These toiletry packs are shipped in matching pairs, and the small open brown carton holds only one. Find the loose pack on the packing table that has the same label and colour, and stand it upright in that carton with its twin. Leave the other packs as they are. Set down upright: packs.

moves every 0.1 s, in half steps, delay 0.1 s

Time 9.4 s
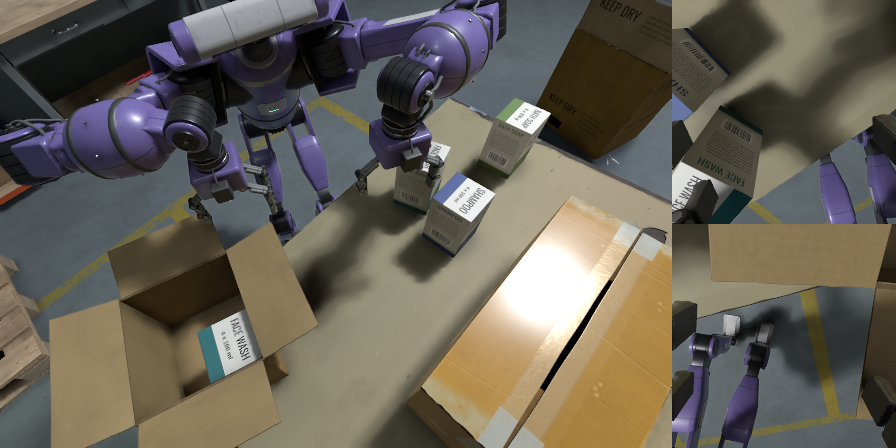C558 R434648351500600500405500468128e351601356 L519644359500600500405500468128e566596427

hold
R511500504500498500500 L511500504
R530502513500496500500 L530500511
R552502523500492500500 L555500518
R573502530500486500500 L577500524
R587504535500484500500e589492464 L590500529
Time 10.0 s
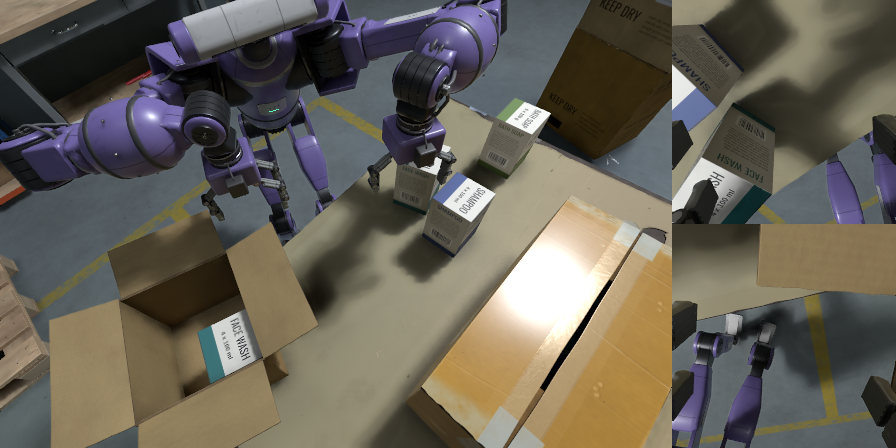C558 R442648355500600500407500464128e357601353 L527644362500600500405500469128e569597432

R594504540500482500500e597488467 L598500531
R595504543500480500500 L601500534
R596504541500482498500 L601500534
R596506539500482498500 L601502534
R596504539500480498500e606494494 L602500532
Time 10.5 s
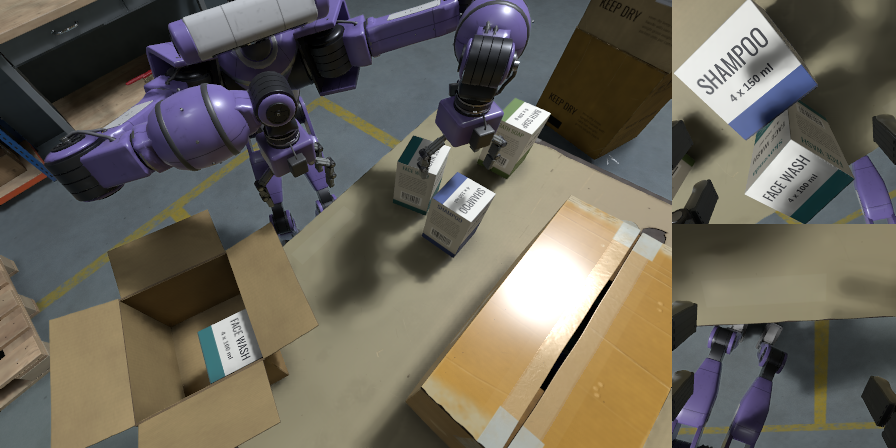C558 R468649366500600500414500449128e384600344 L554644371499600500405499469128e574600450

R598504541500480500500e606494500 L602500532
R598504541500482498500e603494508 L601500534
R596504541500482498500 L601500534
R596504541498482498500 L601500534
R596504541498480498500 L600500531
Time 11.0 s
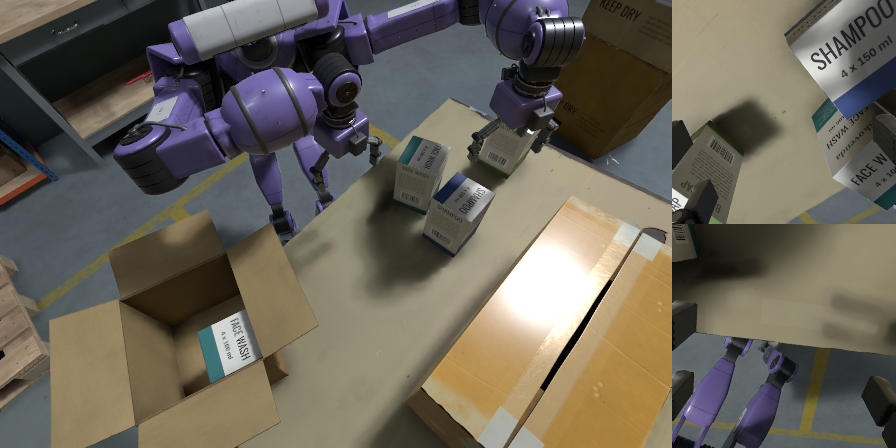C558 R494651377499600500425500434128e414598345 L582644380499600500405499469128e575602461

R596506541500480498500 L602500532
R596506539500482498500 L594500530
R596504539500482498500e590496546 L580500525
R596504539498480498500e587498551 L559500519
R596504539498480498500e586502557 L540500513
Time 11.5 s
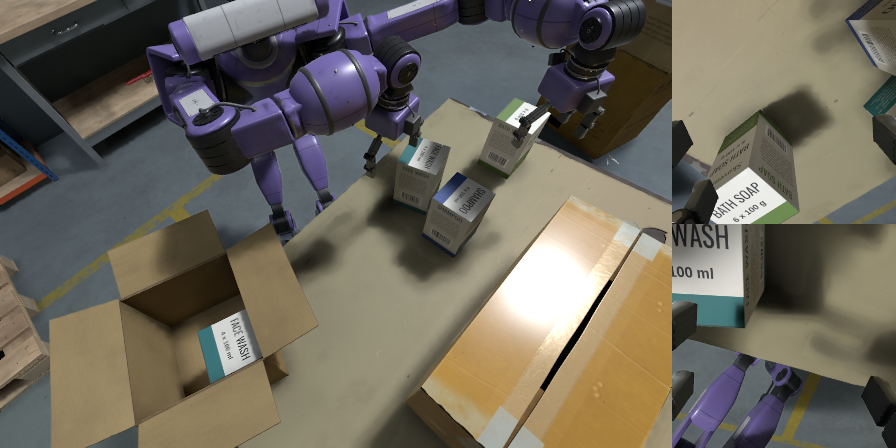C558 R521652389499600500438500421128e441599355 L607644389499600500405499469128e575603464

R588504537500482498500 L523500505
R577502531500486498500 L510500500
R559502523498490498500
R540500515498494498500 L498500500
R523500507
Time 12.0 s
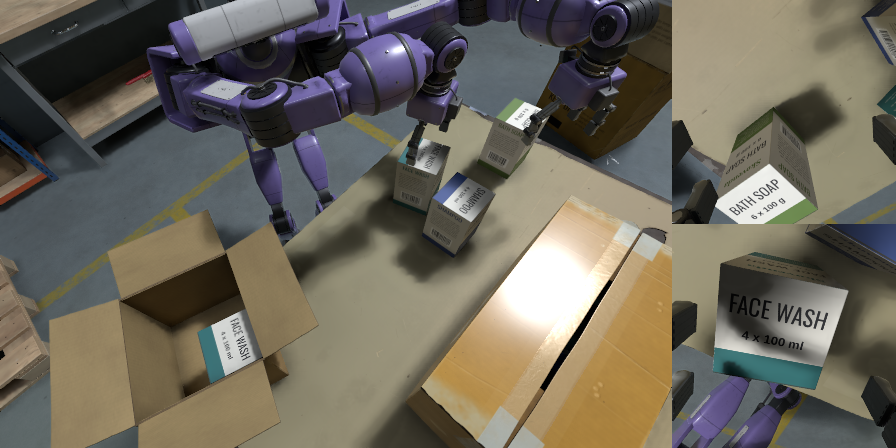C558 R541653398499600500449499414128e461601371 L611644390500600500405500469128e575603463

hold
hold
R500498498500500498500
hold
R500510500
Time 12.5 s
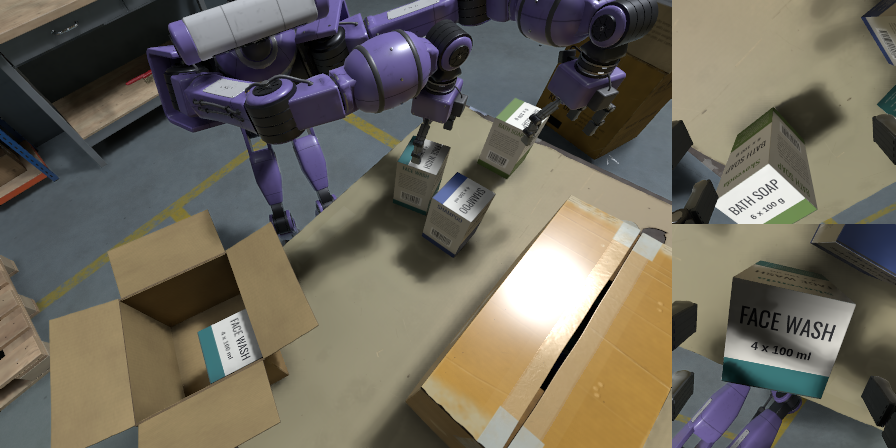C558 R543653398500600500450500413128e464601373 L611644390500600500405500468128e575603463

R498530500
R498552500
R500568500
R500572502
R500570502
